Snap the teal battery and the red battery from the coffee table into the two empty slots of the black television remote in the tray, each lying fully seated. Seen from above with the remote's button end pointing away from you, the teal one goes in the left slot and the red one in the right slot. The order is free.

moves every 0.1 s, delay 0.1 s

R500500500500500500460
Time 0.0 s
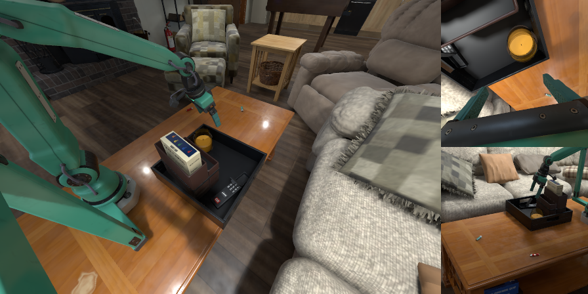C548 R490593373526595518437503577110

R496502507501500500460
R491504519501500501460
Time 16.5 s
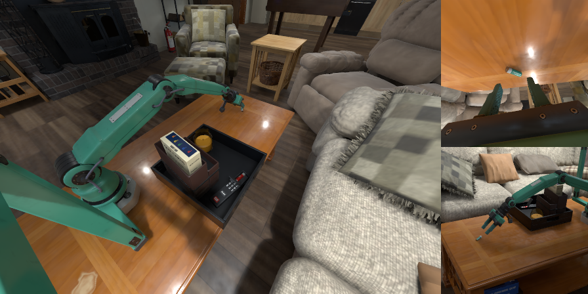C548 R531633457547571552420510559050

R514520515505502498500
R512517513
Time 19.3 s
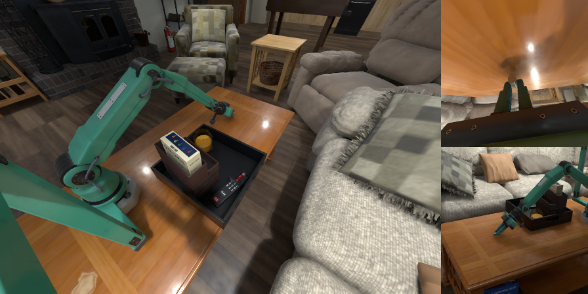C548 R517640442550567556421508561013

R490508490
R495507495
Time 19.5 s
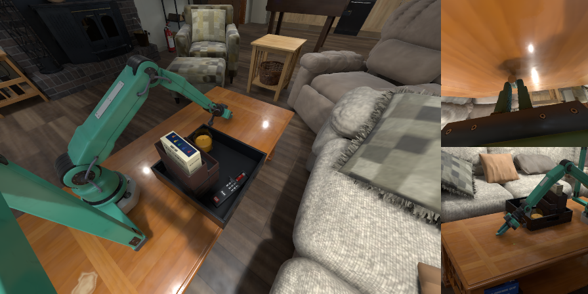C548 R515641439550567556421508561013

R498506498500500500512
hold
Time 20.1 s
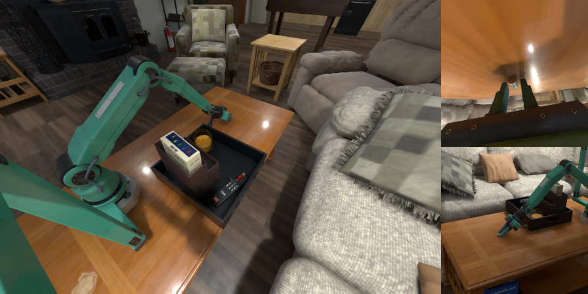C548 R514643438550567556421508561025

hold
R501500501495501505500
R502501501490501510500
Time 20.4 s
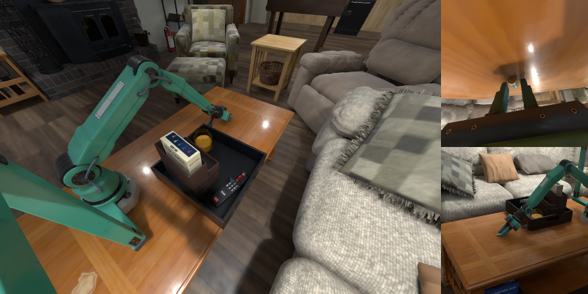C548 R514643438550567555421508561025

R502501502486501514500
R502501501485501515500
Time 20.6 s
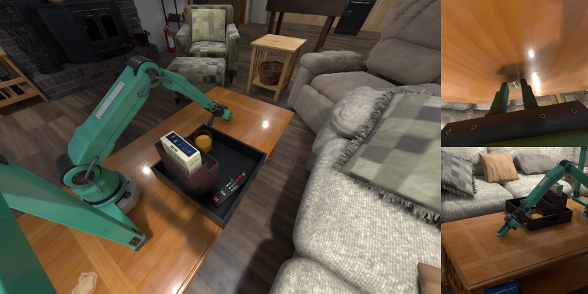C548 R515643439545573551421506561025

R501501500485501515500
R500501499485501515500
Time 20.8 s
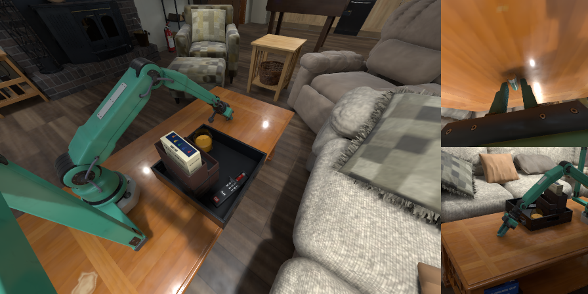C548 R515643439539581543421505561025

R499501498485502515500
R498502498485502515500
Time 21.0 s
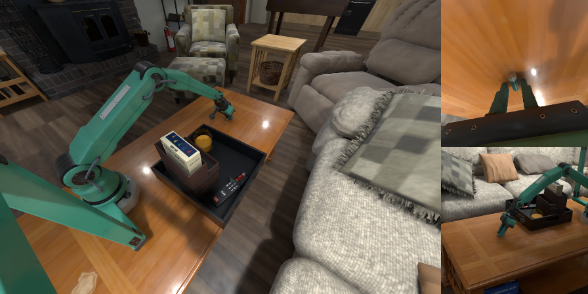C548 R515644439532588535421504561025

R498502497485502515500
R497502497485501514500
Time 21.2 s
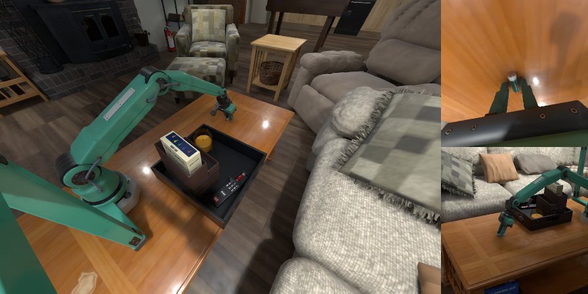C548 R515644438524593527422502562025

R498501497486501513500
R498501498488501511500
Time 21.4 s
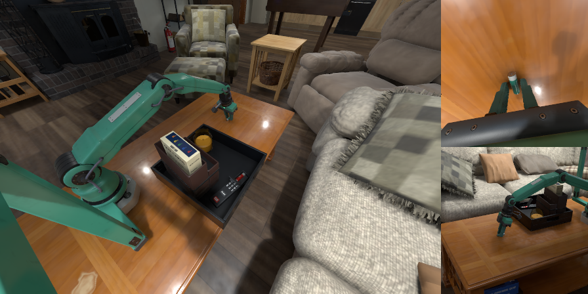C548 R514644438516597518422501563025

R498501498490501510500
R499501498493501507500
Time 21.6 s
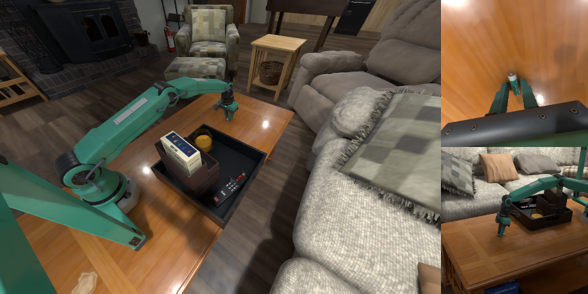C548 R514644438510599511422501563025

R499500499
hold
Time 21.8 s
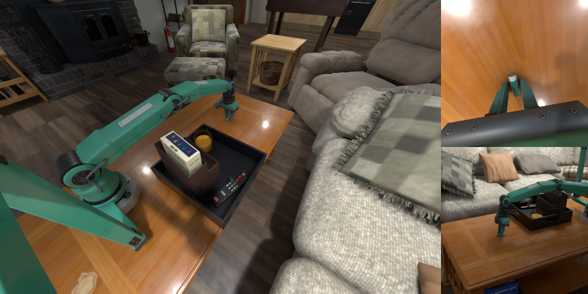C548 R514644437506600507423500563025

R500500500500500500475
hold
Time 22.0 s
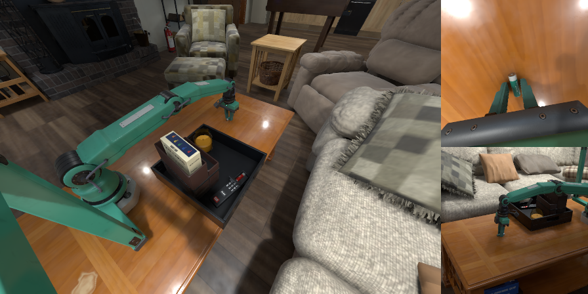C548 R514644437506600506423500564025

R500500500
hold
